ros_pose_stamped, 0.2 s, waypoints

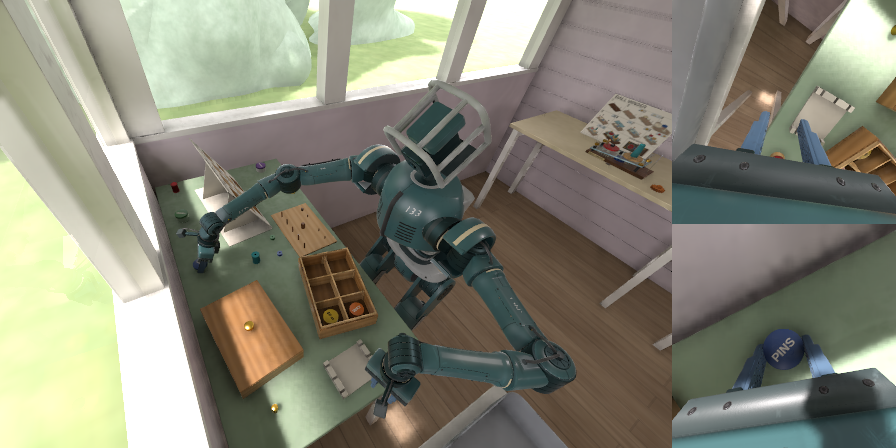R 703 -331 23, 36 -9 -93, -22 -97 1, 49. L 412 368 158, 1 -1 -100, 30 -95 1, 40. Base. Camera 685 484 949, -41 -59 -70, -86 51 8
right_pose: {position: {x: 0.7032, y: -0.3310, z: 0.0233}, orientation: {x: 0.976, y: -0.110, z: 0.189, w: 0.024}}
right_gripper: {position: 0.0494}
left_pose: {position: {x: 0.4121, y: 0.3681, z: 0.1578}, orientation: {x: 0.988, y: 0.154, z: 0.004, w: 0.004}}
left_gripper: {position: 0.0400}
base: {forward: 0.0000, left: 0.0000, turn_left: 0.000}

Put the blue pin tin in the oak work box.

right_pose: {position: {x: 0.7022, y: -0.3300, z: 0.0443}, orientation: {x: 0.976, y: -0.110, z: 0.189, w: 0.024}}
right_gripper: {position: 0.0394}
base: {forward: -0.0001, left: 0.0001, turn_left: 0.000}
